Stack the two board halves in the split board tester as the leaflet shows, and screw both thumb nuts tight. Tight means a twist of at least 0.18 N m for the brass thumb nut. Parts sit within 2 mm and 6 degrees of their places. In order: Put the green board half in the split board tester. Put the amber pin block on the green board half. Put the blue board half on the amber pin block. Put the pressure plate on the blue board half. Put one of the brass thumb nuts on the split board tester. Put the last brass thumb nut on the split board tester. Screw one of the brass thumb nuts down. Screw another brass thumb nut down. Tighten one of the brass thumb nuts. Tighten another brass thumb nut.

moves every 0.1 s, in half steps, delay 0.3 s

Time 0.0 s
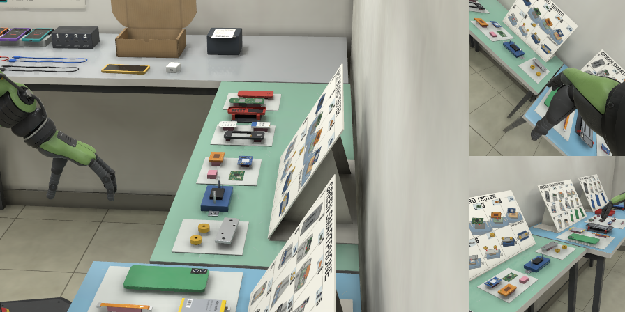C525 R421677592500600505599499510096t515488623i521606624m504606625r487607622e353571582

hold
B500500502
B501500507
B502500514
B503500522
R504500502 B505500529
B506500535
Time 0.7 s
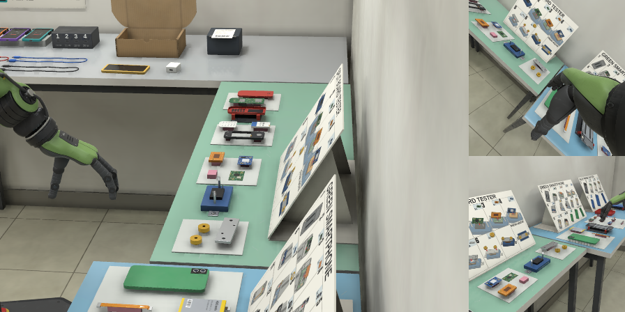C525 R422677593500600505599499511096t515488623i521606624m504606625r487607622e354571582

B506500541
R501498503 B507500548
B508500554
B509500559
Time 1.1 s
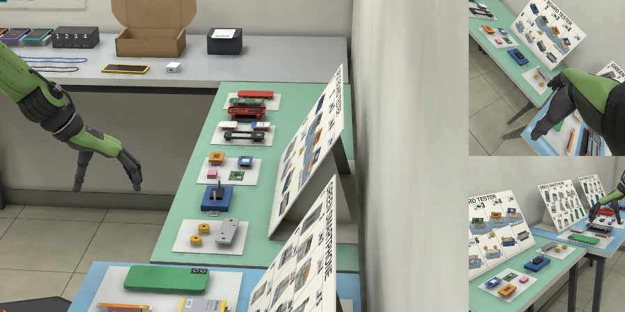C525 R434677602500600505598499520096t515488623i521606624m504606625r487607622e366572584

B510501563
B511501568
B511501572
B511501576
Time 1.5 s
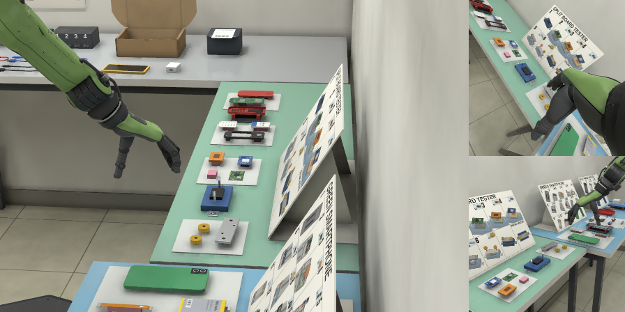C525 R454677620499600505593499536096t515488623i521606624m504606625r487607622e388571591

B512501579
B513501581
B513501583
R501500503 B513501584
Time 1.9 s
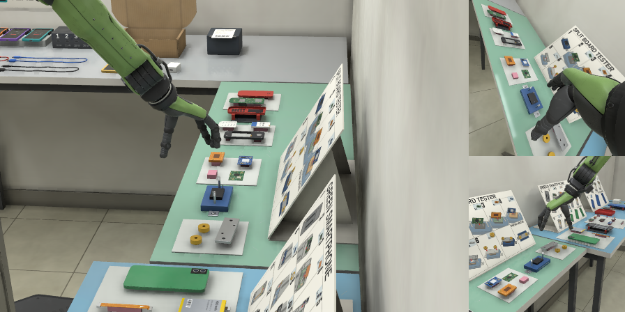C525 R474677649498600504583499556096t515488623i521606624m504606625r487607622e416571605

B513501585
B513501585
B513501585
B513501583
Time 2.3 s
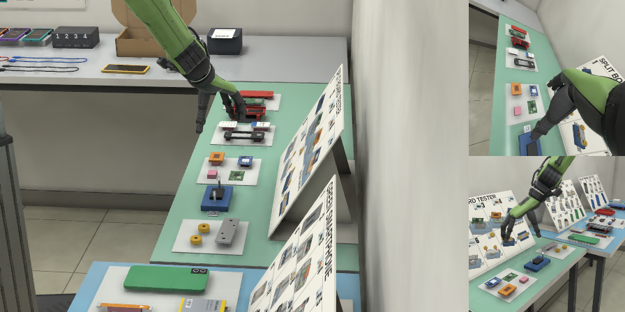C525 R490677686497600504566499575096t515488623i521606624m504606625r487607622e443571629

B513501581
B512501579
B511501577
B511501573
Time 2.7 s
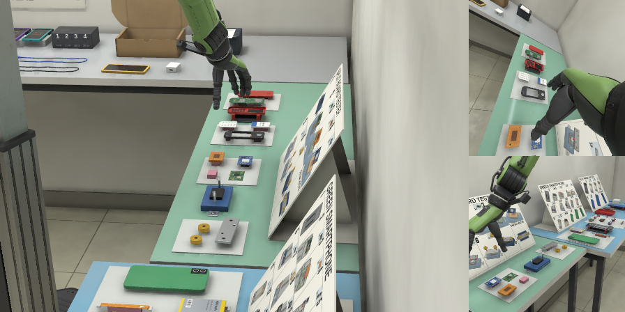C525 R495677726496600503545499589096t515488623i521606624m504606625r487607622e465571660

B511501569
B510501564
B509501559
B508501554
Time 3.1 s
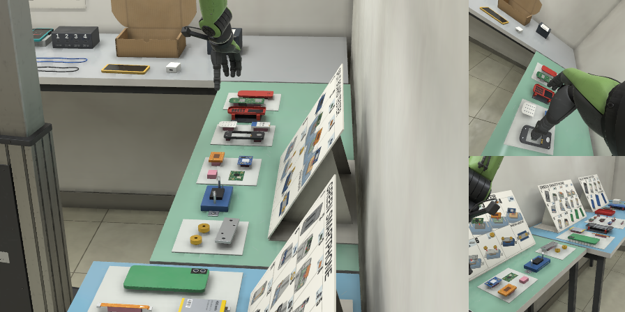C525 R491677762496600502524499597096t515488623i521606624m504606625r487607622e477571691

B508501548
R499500497 B507501542
B505501536
B504501529
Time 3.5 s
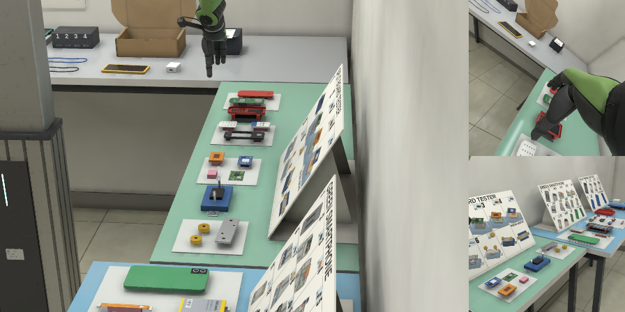C525 R482677789495600501507499600096t515488623i521606624m504606625r487607622e481571718

B503500522
B503500516
R501500498 B501500509
B498500502
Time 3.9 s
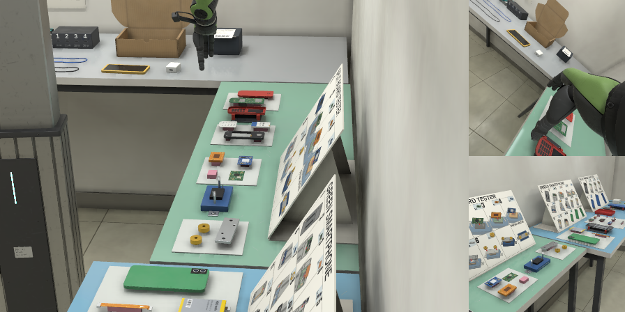C525 R475677804495600501496499600096t515488623i521606624m504606625r487607622e481571734

B491500497
B482501492
B471501488
B460501487
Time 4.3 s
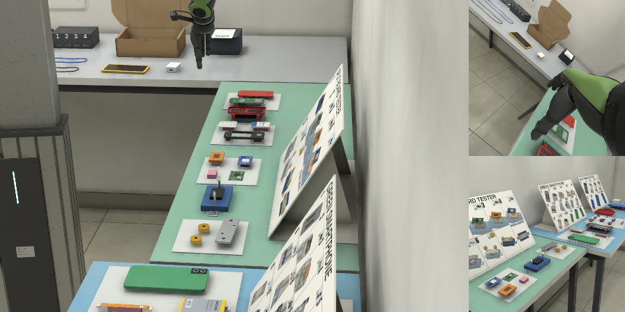C525 R474677806495600500494499600096t515488623i521606624m504606625r487607622e481571738

B451501485
B445501480
B440501476
B435502474
